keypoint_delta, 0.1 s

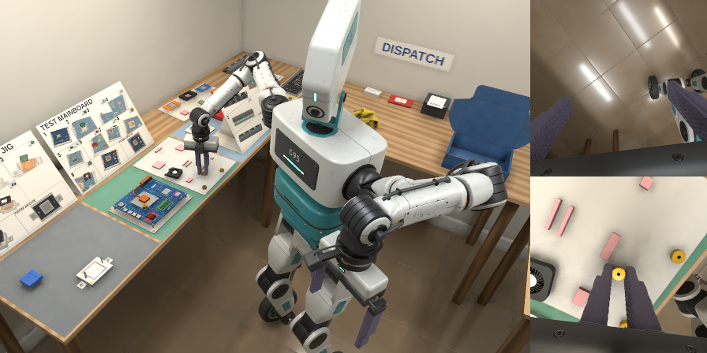R -196 1120 1361, 1 100 0, 100 -1 -9, 17. L 181 731 471, 0 100 0, -54 0 84, 128. Base. Camera 1146, 3 64 77, 100 -5 0

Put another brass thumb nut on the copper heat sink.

R500489500517500498483500502 B500500500
